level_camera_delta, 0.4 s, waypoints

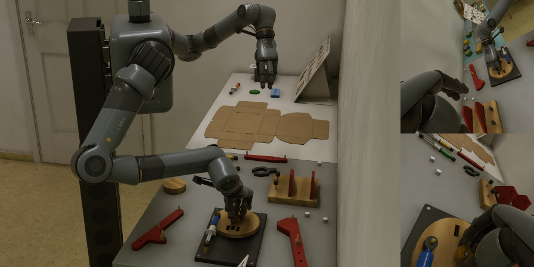R 95 855 1308, 0 100 0, 53 0 85, 17, tips 16 30 123, 25 64 125, 6 62 124, -14 43 56. L 207 544 1676, 0 100 1, -11 -1 99, 96, tips 17 13 122, 29 -106 123, 6 -107 125, -13 -40 67. Base. Camera 907, -1 41 91, 100 1 0

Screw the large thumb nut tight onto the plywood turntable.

R501499501500529499485t508543477i498477490m500480490r500500500 L500500501t500500500r500500500 B500500500
